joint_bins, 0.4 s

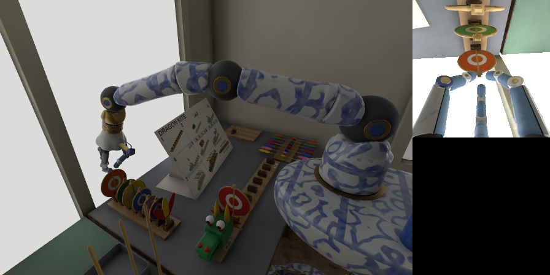R joints -20 69 0 37 1 55 -40, 744 251 173, 30 12 -95, 46 85 25, 21, tips 0 -19 147, 16 9 147, -16 10 147. Torso joints 574. Base. Camera 114 580 592, 50 -73 -46, -84 -54 -4

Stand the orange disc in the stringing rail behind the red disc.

130 135 130 122 129 128 126 39 128 128 128 128 128 128 128 128 128 128 128 128 128
